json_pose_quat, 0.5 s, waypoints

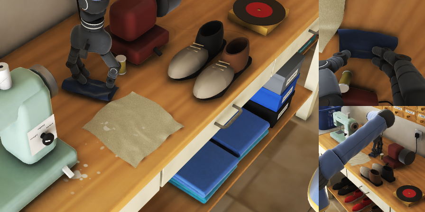R 832 202 34, 11 5 -99, 90 41 12, 54, tips 0 -66 177, 15 10 178, -15 10 178. Camera -1 990 1028, 42 -58 -70, -78 -62 3
{"arm": {"position": [0.832, 0.202, 0.034], "rotation": [0.032, 0.540, 0.840, 0.050], "gripper": 0.054, "thumb": [0.000, -0.066, 0.177], "index": [0.015, 0.010, 0.178], "middle": [-0.015, 0.010, 0.178]}}

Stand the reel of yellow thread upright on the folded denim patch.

{"arm": {"position": [0.824, 0.172, 0.094], "rotation": [0.044, 0.540, 0.840, -0.028], "middle": [-0.015, 0.011, 0.178]}}
